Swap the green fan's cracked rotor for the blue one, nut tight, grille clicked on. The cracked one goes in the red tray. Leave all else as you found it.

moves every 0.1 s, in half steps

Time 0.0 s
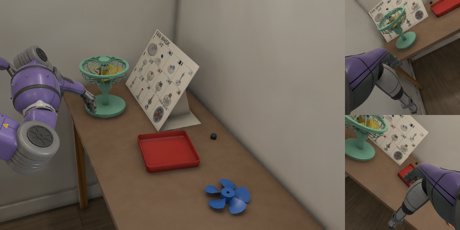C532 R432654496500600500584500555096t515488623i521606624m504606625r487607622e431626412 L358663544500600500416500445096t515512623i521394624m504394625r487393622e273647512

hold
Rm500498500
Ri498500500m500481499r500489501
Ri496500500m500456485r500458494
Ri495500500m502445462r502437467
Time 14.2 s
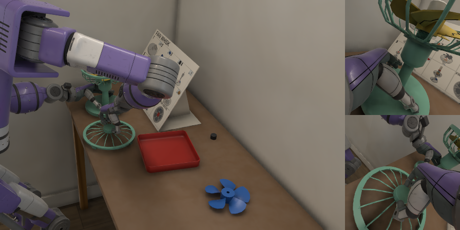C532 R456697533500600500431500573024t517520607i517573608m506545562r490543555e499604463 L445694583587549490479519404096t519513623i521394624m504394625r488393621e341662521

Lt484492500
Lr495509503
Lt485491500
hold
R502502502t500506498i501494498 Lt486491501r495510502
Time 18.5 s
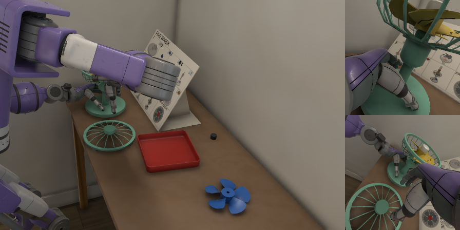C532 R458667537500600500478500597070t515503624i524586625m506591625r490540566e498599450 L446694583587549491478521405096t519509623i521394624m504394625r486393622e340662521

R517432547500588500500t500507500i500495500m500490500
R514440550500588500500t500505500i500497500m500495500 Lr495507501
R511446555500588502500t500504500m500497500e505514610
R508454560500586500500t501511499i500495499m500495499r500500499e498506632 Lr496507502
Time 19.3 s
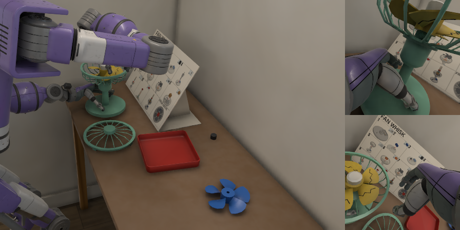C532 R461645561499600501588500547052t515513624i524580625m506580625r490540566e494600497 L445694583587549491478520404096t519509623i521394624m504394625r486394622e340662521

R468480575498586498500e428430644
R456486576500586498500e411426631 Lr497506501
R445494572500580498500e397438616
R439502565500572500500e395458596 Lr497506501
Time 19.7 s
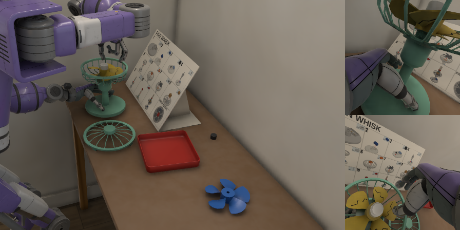C532 R452642577500600500599500487052t515513624i524580625m506580625r490540567e475586526 L445694583587549491478520404096t519509623i521394624m504394625r487394622e341661521

R451514546502552500500e420488562
R471518525502528500500e454506531
R490514509500512502500
Lr497505502
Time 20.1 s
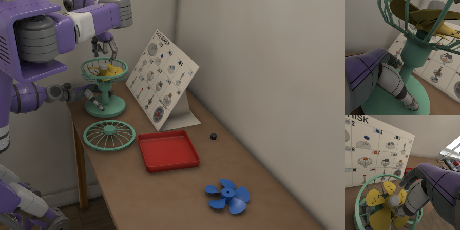C532 R444645584500600500592500461052t515513624i524580625m506580625r490540567e463585535 L445694583586549491478520404096t520509623i521394624m504394625r487394621e341662521

hold
hold
hold
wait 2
Lt494498500
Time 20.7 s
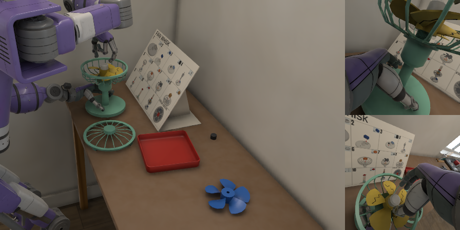C532 R444645584500600500592500461052t515513624i524580625m506580625r490540567e464585535 L445694583586549491478520404096t519509623i521394624m504394625r488393622e341662521

Lt494498499r497505501
hold
hold
Lt494499500r496505501
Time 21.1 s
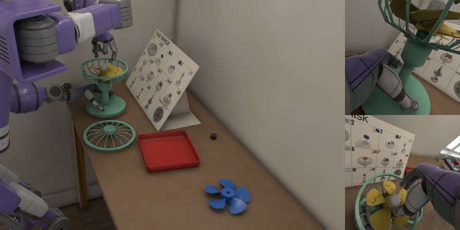C532 R444645584500600500592500461052t515513624i524580625m506580625r490540567e464585535 L445695583586549490478520404096t519509622i521394624m504394625r488393622e341662521

hold
Lt493499500
Rt500501500i500499500m500499500
R500512502500506500500t500507500i500493500m500493500
R500526502500512500500t500512500i500488500m500488500 L500514498
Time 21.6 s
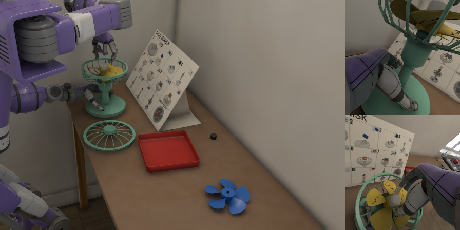C532 R444646584500600500591500458044t515517624i524576625m506576625r490540567e463586535 L445694583586549491478520404096t519509623i521394624m504394625r487393621e341662521

R500532502500512500500t500512500i500488500m500488500 L500516498
R500530502t500511500i500488500m500489500 L500518498
R502528502t500508500i500495500m500495500 L500520498t492499500
R502522502t500503500i500496500m500499500 L499520496
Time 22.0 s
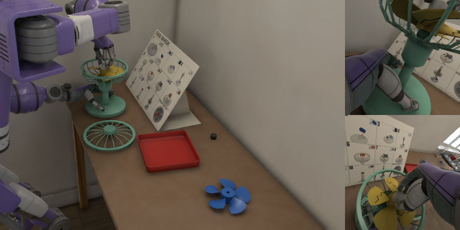C532 R444651584500600500589500455023t515527625i524565625m506565625r490540567e462590535 L445695583587549491478520404096t520509623i521394624m504394625r488393621e340662521

R500520502500500500500t501506498i499497499m500497499r500500499 L499520496
Rt501507498i499496499r500500498 Lr495505502
Rt502509497m500494498r500500497 Lt490499500
Rt502510498i499495499 Lt489499500r494505502
hold
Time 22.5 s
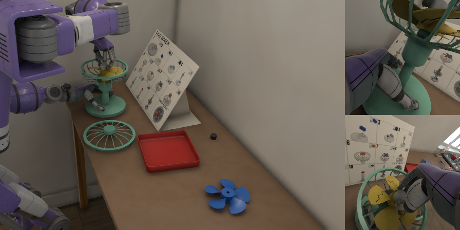C532 R444653584501600500589499455025t514526624i524566626m506566625r490540563e462591535 L445695583587549490478520404096t521508623i521394624m504394625r489393622e340662522

Rt502512497i499494498m500493498r500501499 Lr493505502
Rt502513497i499493498r500501499
R500506502500498502500t503514496i499492498r500500499 Lt488499499r493506502
R500506502500496502500t503515496m500492497r500500499
R500506502500494500500t503516496i498491498m500491497r500500499 Lr493506501
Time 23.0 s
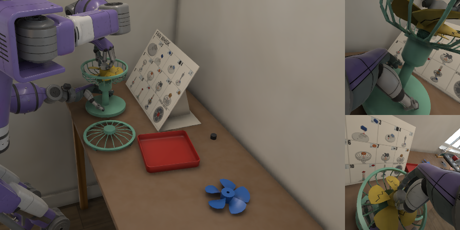C532 R444653584500600500590500456024t515527624i524565625m506566625r490541562e462591535 L445695583587549491479520404096t521508623i521394624m504394625r488393622e340662522

R500506502500488500500t502517496 Lr493506501
R500504502500478500500t502518495i498490497m500491497r500500499e511508493 Lr492506501
R500504502500468500500t502519495m500490497
R501506504498462502500t501521494i498489497e520506487
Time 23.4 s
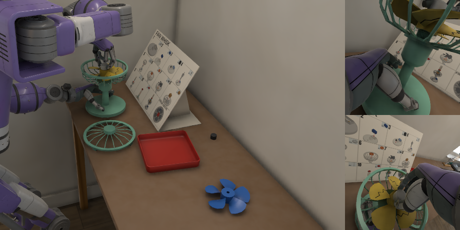C532 R444653583501600500596499473023t518527624i524566625m506565625r490541561e464591534 L445695583587549490478520404096t520508623i521394624m504394625r488393621e340662522

R501504504498452502500 L500520498
R499504506500442500500t498523492i499487496m500490496r500500499e527470484
R499506506502428500500 Lt488499500
R499506506500414502500t494524492i499485496m500490496 Lr493507502
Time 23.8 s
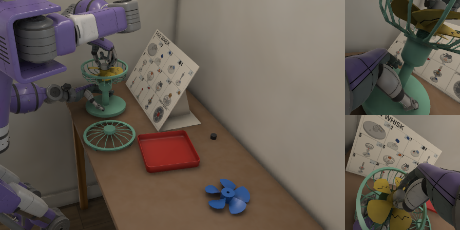C532 R444653583501600501599499517022t520528624i524566625m505564625r490541560e470587530 L445695583587549491478520404096t520508623i521394624m504394625r487393621e340662522

R499504504498432502500
R499504504500468500500t497526491i497485495m501487495r500501499
Rt500527490
Rt502528490m500485494
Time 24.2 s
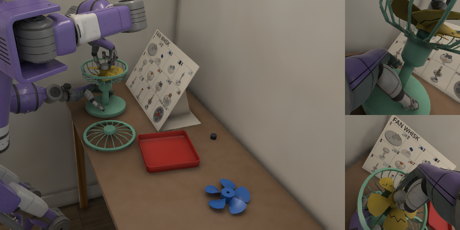C532 R444653584501600501592499538023t513528624i524565625m506566625r490542559e475585526 L445695583587549491478520404096t520508623i521394624m504394625r487393621e340662522

Rt504529489i498485495
Rt504530488m499484493r500500499
Rt504531488i497484495m500483493
Rt505532487i497484494
Rt505533487i497483494r500500499 Lr493507502
Rt505534486m500482492
Rt505535485i497482493r500501499 Lt487499499
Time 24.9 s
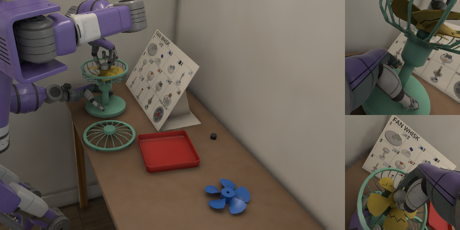C532 R444653584501600501592499538022t514528624i525564625m506566625r490542558e475585526 L445695583587549491479520404096t520508623i521394624m504394625r487393621e340662522

Rt506536484m499481491r500501499
Rr500501499
Rt506535485m499481492r500500499
Lt488499499
R500504502498496502500t506532487i496484494m500483493r500500499 Lr493507503
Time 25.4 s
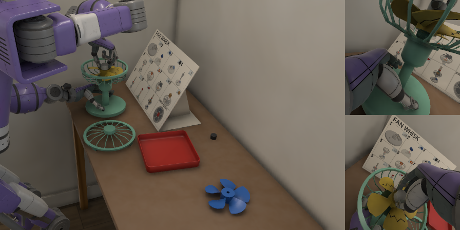C532 R444653584501600501592499539022t514528624i525564625m505565625r490543556e475585526 L445695583587549491479520404096t520508623i521394624m504394625r487393621e340662521

R500504502498474502500t505525491i496487496m500487495
R500504502500448500500t504519494i497490497m501490496 L500518498
R500506502500422500500t502516495i498491497m501492497e545482453 L500516498
R498506502498402500500t501514497i499492498 L500516498r494507501
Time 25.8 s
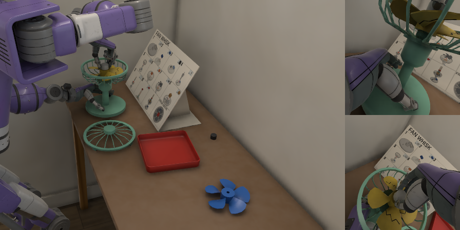C532 R444653584500600500573500568023t516527624i524565625m506565625r490543556e481582520 L445694583587549491479520404096t519508623i521394624m504394625r487393622e341662521

R498504502498392500500t501515496m500493498e554480430 L500516498
R498504500500390502500t502521494i498490497m500491497e544476434 L498514498
R498506498500394502500t503527491i498488496m500489496
R498506498498396502500t504531489i498485495m500486495e512454471
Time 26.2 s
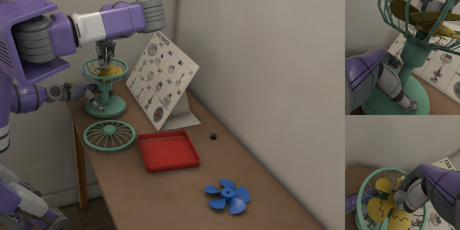C532 R444653584500600500504500600023t515527624i524564625m506565625r490543556e490577507 L446694583587549491479520404096t518508623i521394624m504394625r486393622e341662521

R498506498498412502500t504532488m500485494e493442495 Lr496506501
R498504500500436502500
R500504502502450500500t503529489m500486494 Lr497506501
R498504502502452500500t503527491i497487496m500488496e514542491 Lt491498500
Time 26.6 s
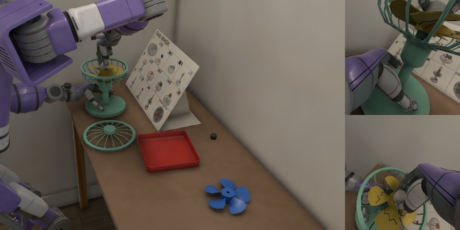C532 R444653584501600500453500588023t516527624i524564625m506564625r490543556e489569507 L445694583587549491479520404096t518508623i521394624m504394625r486393621e341662521

R498504502500448500500t502524492i497489496m500490496e525588482
R498504502498434500500t501521494i498490497m500491497e516614490 Lr497506502
R498504500498422502500t500518495i499491498m500493498e497618507 Lr498506502
R500504500498412502500t500517495i499492498m501494498
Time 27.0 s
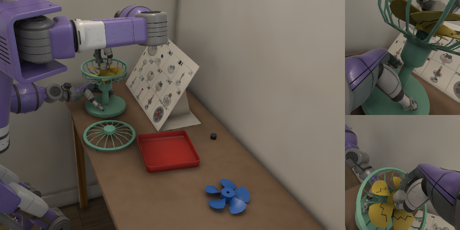C532 R444653584501600500419501558023t516526624i524564625m506564625r490543556e491589506 L445694583587549490478519404096t518508623i521394624m504394625r487393621e341662521

R500506500500402502500t500516496
R500506500500394500500
R500504500500392500500t500520494i498490497m500492497
R500504500498390500500t500523493i498489497m500490497 Lr498507502
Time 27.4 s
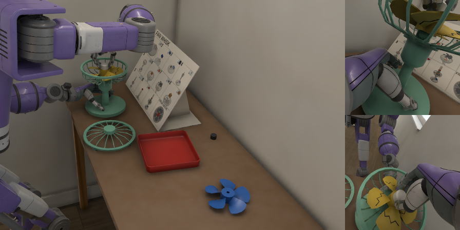C532 R444653584500600501401500487024t516526624i524565625m506565625r490543556e480597520 L445694583587549491479519404096t518508623i521394624m504394625r487393622e341662521

R500504500498388500500t500524492i498488496m500490496e405492586
R500504502500390498500t501525492
R500504502500388498500t501525492
R500504500500390498500m499489496
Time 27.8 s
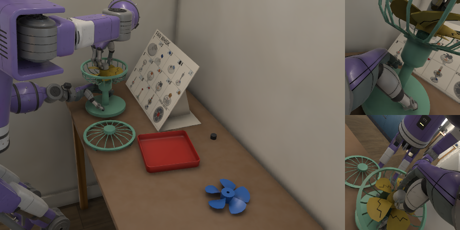C532 R444653584500600501441500419023t516527624i524565625m507565625r490543556e461595535 L445694583587549491479519404096t518508623i521394624m504394625r487393622e341662521

R500504502500390498500e440484532
R500504502498414498500 Lr497506502
R500504502498454500500 Lt491499499
hold
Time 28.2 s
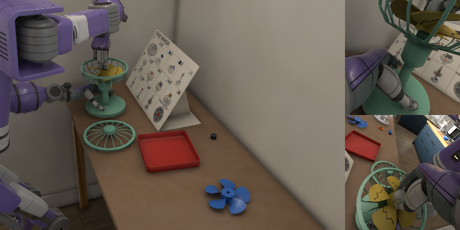C532 R444653584500600500496500400023t516527624i524565625m506565625r490543556e453593540 L445694583587549491479519404096t518508623i521394624m504394625r488393622e341662521

hold
Rt500523492m500490496
Lr497506501
hold
Rt500524492i497487496m500489496
Rt501526491i497486495m500488495
Rt501527491
Rt501526491
Rm500488496
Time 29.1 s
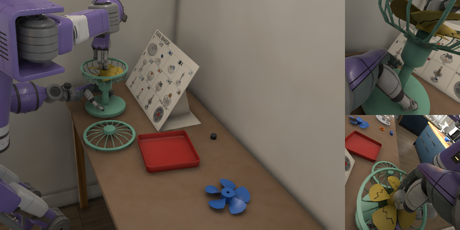C532 R444653584500600500496500400023t515527624i524565625m506565625r490543556e453593540 L445694583587549491479519404096t519508623i521394624m504394625r487393621e341662521

hold
R500504500500500500500t500516496i499492498m500493498
Rt500503500i500499500m500499500
R500504502500502500500t500499500i500501500m500501500 L500510498
Rt500499500i500502500m500502500
R500504502500506500500t500499500i500502500m500502500
R500504500500516500500t500498500i500502500m500502500
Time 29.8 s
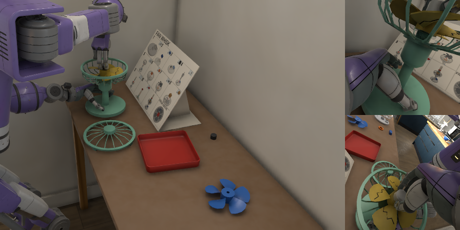C532 R444654584500600500494500400028t515524624i524567625m506567625r490543556e453593540 L445694583586549490479519404096t518508623i521394624m504394625r487393621e341662521

R500502500500538500500t500493500i499507500m500507500r500499503 L499508496
R500500500500574500500t500495500r500498506 Lr498505502
R500500500500604500500i500505500m501505500r500497507e559508470
R500502500500612502500r500499506 L498510498
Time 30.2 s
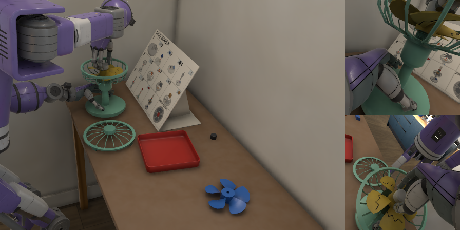C532 R444654584501600500447500415040t515519624i523574625m506574625r490541561e459595536 L445694583586549490478519404096t517508623i521394624m504394625r487394622e341662520

R502500500500614502500r500500504
R502500502500614500500e597510422
R500500502500614500500r500500502 Lr498504501
R500500500502616502500e587500406 L500510498
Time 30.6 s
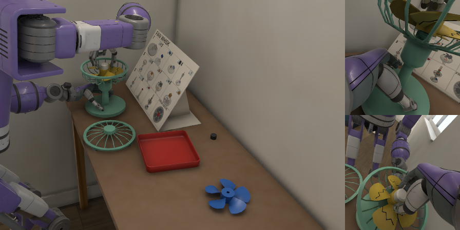C532 R444654584501600499401501484041t515519624i524574625m507574625r490541565e479597521 L445694583586549490478519404096t517508623i521394624m504394625r487394622e341662520

R500500498502612502500
R500498500502606502500e558478421
R498500500502594502500e540456444
R498500500502582502500
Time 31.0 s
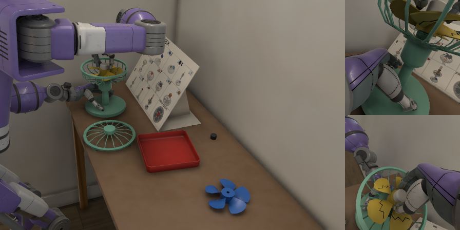C532 R444654584501600499419501558041t515519624i524574625m507574625r490540566e491592505 L445694583586549490478519404096t517508623i521394624m504394625r487394622e341662520

R498500500502572502500e514444480 Lr498503501
R500500500500566502500e503440495
R500500500498564502500
R500500500498566502500 Lr498503500
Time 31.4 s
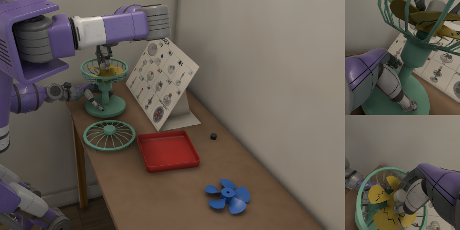C532 R444654584500600499457501590041t515519624i524574625m507574625r490540566e493581503 L445694583586549490478519404096t517508623i521394624m504394625r487394622e341662520

R500502500500568500500
R500500502502570500500
R501500504502586500500e486528528
R501500504500604500500 Lr498503501
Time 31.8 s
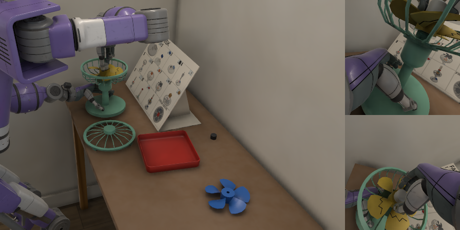C532 R444654584500600500502500600041t515519624i524574625m507574625r490540566e491585506 L445694583586549490478519404096t518508623i521394624m504394625r487393621e341662520

R501500504500614500500e455526570
R500500502500616500500
R500502502500616498500e434526577
R500502500498616498500
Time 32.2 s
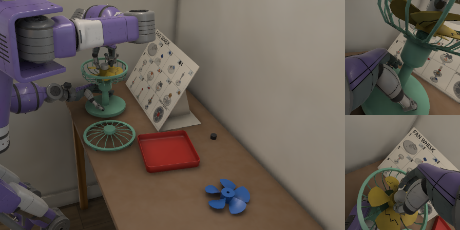C532 R444654584499600501581500558041t515519624i524574625m507574625r490540566e481591520 L445694583586549490478519404096t518508623i521394624m504394625r487393621e341662520

R500502500498616498500e425504568
R500502498498614500500e428494560
R500498500500616498500
R500500500498612500500e437508539 Lr498502502
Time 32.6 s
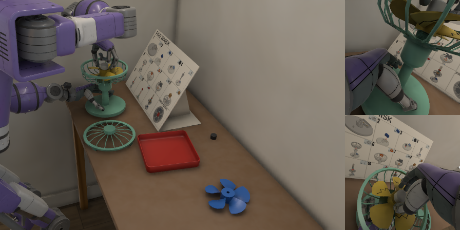C532 R445653584500600501597500478041t515519624i524574625m507574625r490540566e466593533 L445694583586549490478519404096t517508623i521394624m504394625r487393621e341662520

R500504500498574500500
R500498502500528498500e484490510
hold
R500500500 Lr498503500
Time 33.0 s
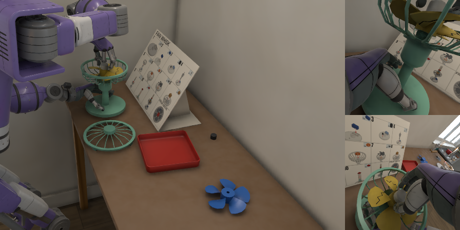C532 R444654584500600500585500447041t515519624i524574625m507574625r490540566e460592536 L445694583586549490478519404096t518507623i521394624m504394625r488393622e341662520

Lr498503500
hold
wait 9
Rt500502500i500498500m500498500
R502502502500498502500t500505500i500495500m500495500
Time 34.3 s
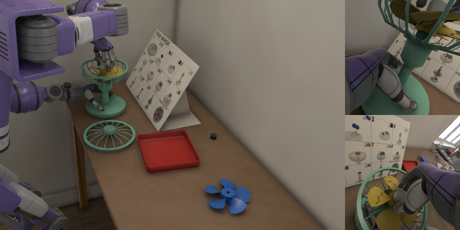C532 R444654584500600500585500447039t515520624i524573625m507573625r490540566e461592536 L445694583586549490478519404096t518507623i521394624m504394625r488393622e341662520

Rt500505500i500495500m500495500
R500500502500498500500t500505500i500495500m500495500
Rt500504500i500495500m500495500
R500500502500498500500t499504500i500496500m500496500
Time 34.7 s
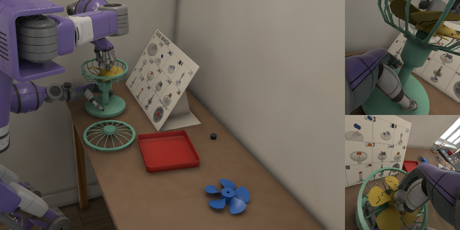C532 R444654584500600500586500448027t516525625i524567626m507568626r490540566e461592536 L445694583586549490478519404096t518507623i521394624m504394625r488393622e341662520

Rt500507498i499497499m500496498
R502500500500492500500t502520494i498491497m499490496r500500497
R500502500500458500500t503531488i498486495m499485493e522498489
R500500502500420500500r500500497 Lr498504501
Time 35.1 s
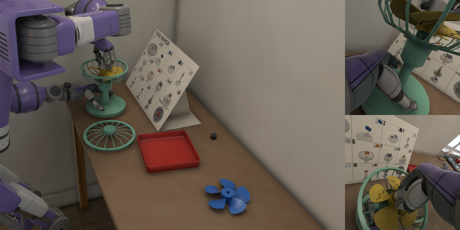C532 R444654584500600500595500469023t516528624i524565625m506566625r490541564e463592535 L445694583586549490478519404096t518507623i521394624m504394625r488393622e341662520

R502498502500398500500t502530488i498485495m500485494r500500497
R502500502500396500500t503534486i498483494m500483493e557460460
R502500500500392500500t503535485i498482494m500482493r500500497
R502500500500390500500t503533486i498484495m499484493r500501497
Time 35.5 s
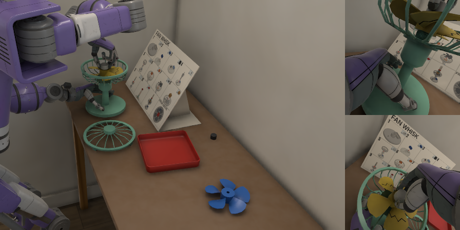C532 R444654584500600500589500545023t516528624i525565625m507566625r490541560e475585527 L445694583586549490478519404096t518507623i521394624m504394625r488393622e341662520

R502500502500390500500t502528490i497487496m499486495
R500500502500392502500t501522493i497490497m500489496r500501497
R502500502500392502500t500517495i498492498m501492497e553480428
R502500500500394502500t499514496i499493498m500493497r500501498
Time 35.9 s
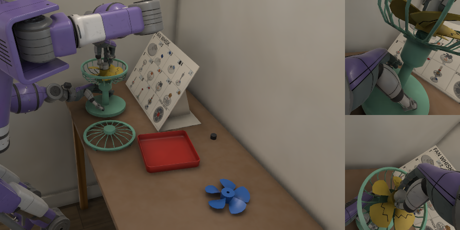C532 R444654584500600500529500596024t516527624i523566625m506566625r490542557e487581512 L445694583586549490478519404096t518507623i521394624m504394625r487393622e341662520

R500500500500402500500t499512497i500494499m500494498
R500502500498410502500r500501499e512464473
R502502502498422502500t500518495i499491498m500490497
R502500502500434502500t502522493i498489497m500488496
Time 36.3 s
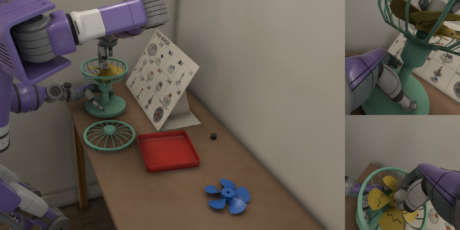C532 R444654584500600499467501594024t515527624i524565625m506567625r490543556e491574505 L445694583586549490478519404096t518507623i521394624m504394625r487393622e341661520

R502500502500444500500t502523493i498488497m500487496e500498500
R501500504500446500500t502522493e511544493
R500500502500442500500t501521494i498490497m500489496e516584488
R500500502500432500500t500519495i499492498m500491497e505604497
